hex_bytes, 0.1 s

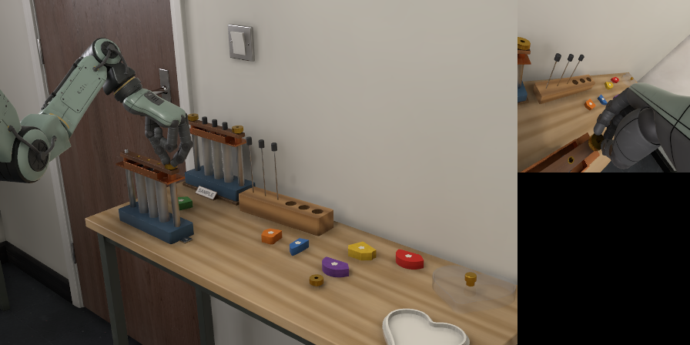R -226 550 1544, 2 100 1, 97 -2 -26, 0, tips 8 49 144, 31 66 147, 7 69 149, -14 51 69. Base. Camera 749, -2 36 93, 100 5 0

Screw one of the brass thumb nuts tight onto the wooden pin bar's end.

800800800800800800C108007B080C80083780680283C8078007FD819800800800
